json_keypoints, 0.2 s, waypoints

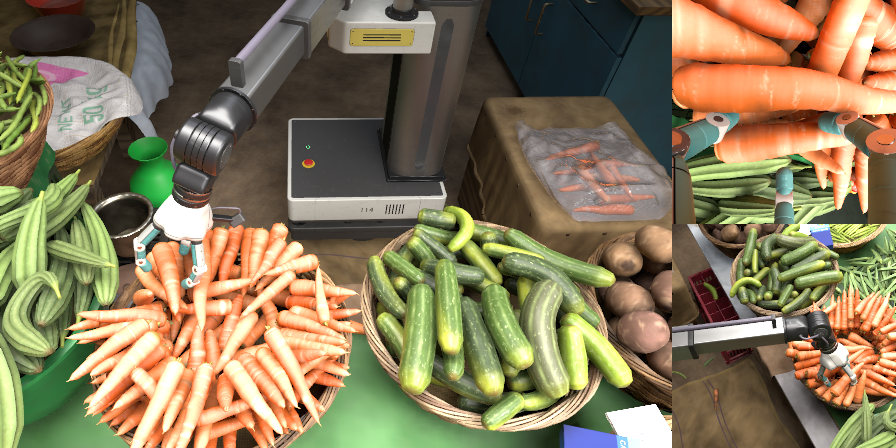R 456 915 286, 36 20 -91, 21 94 29, 76, tips 0 -54 147, 38 22 147, -34 20 146. Camera 217 1471 991, -6 -67 -74, -100 6 3
{"arm": {"points": [413.2, 891.0, 395.4, 446.1, 870.3, 272.2, 465.9, 959.9, 299.6], "thumb": [0.0, -54.2, 147.0], "index": [37.8, 21.9, 146.6], "middle": [-34.3, 20.2, 146.5]}}

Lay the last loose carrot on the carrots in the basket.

{"arm": {"points": [385.5, 880.1, 405.3, 438.9, 868.7, 289.3, 450.5, 951.9, 321.3], "thumb": [0.0, -46.6, 146.9], "index": [35.3, 20.6, 146.4], "middle": [-33.8, 19.7, 146.8]}}
